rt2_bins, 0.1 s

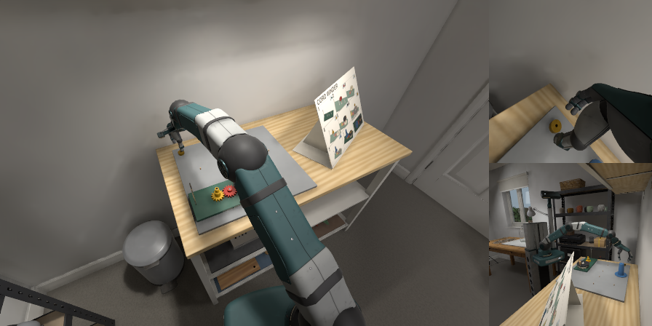R 714 365 73, 0 0 -100, 88 47 0, 49, tips 15 14 124, 24 79 125, 6 79 126. Base. Camera 21 164 630, 70 -8 -71, -11 -99 0

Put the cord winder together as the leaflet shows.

0 128 128 123 128 128 128 152 128 131 128 128 126 128 128 126 128 128 128 128
